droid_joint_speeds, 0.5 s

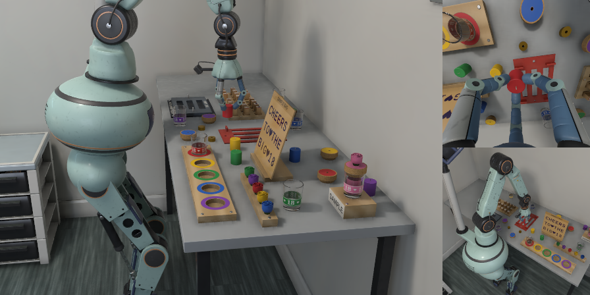R joints 14 19 136 5 18 -71, 313 -82 129, 1 0 -100, 62 79 0, 27, tips 0 -21 146, 18 10 146, -21 12 146. Torso joints 290. Base. Camera 41 -1600 594, 15 92 -37, 99 -16 1

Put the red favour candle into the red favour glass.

[0.72, -0.18, 0.23, 0.29, 0.00, -1.21, 0.91, 0.000, 0.000, 0.000, 0.000, 0.000, 0.000, 0.000, 0.000, 0.000, 0.000, 0.000, 0.000, 0.000]
